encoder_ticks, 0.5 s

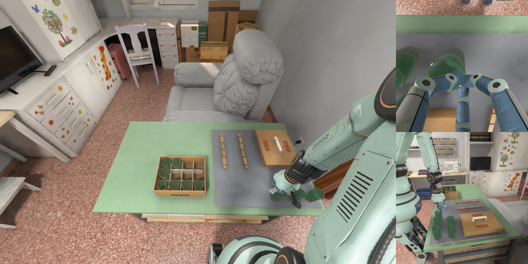R joints 24 28 139 12 9 -98, 290 -129 879, 0 0 -100, 46 89 0, 0, tips 0 -7 145, 1 6 143, -5 5 144. Torso joints 320. Base. Camera 45 214 1567, 64 4 -77, 6 -100 0
2317,2371,3628,2180,2153,938,0,0,-7,145,1,6,143,-5,5,144,320,0,0,2048

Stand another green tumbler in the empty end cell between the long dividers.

2306,2233,3632,2106,2286,1025,25,0,16,129,-17,-13,125,19,-13,122,320,0,0,2048
